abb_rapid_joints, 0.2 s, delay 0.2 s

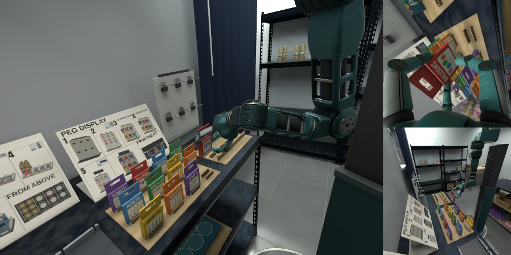R joints -81 -20 130 -70 -94 -71, 297 213 159, 59 34 -73, -75 57 -34, 64, tips 0 -46 152, 24 14 150, -40 23 152. Torso joints 770. Base. Camera -236 462 462, 88 -31 -37, -37 -92 -11
MoveAbsJ [-81.0,-19.7,129.6,-70.2,-94.2,-70.6], vmax, fine, tool0;
g_MoveTo 63.6;
Set_thumb [0.0,-45.8,152.3];
Set_index [24.2,14.0,149.7];
Set_middle [-40.3,23.3,152.4];
Set_torso [770.2];
Set_base [0.0,0.0,0.0];

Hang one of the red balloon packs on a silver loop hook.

MoveAbsJ [-81.0,-20.0,128.0,-70.1,-93.5,-68.8], vmax, fine, tool0;
g_MoveTo 49.0;
Set_thumb [0.0,-32.0,150.3];
Set_index [24.3,13.6,149.7];
Set_middle [-23.6,13.5,149.2];
Set_torso [793.0];
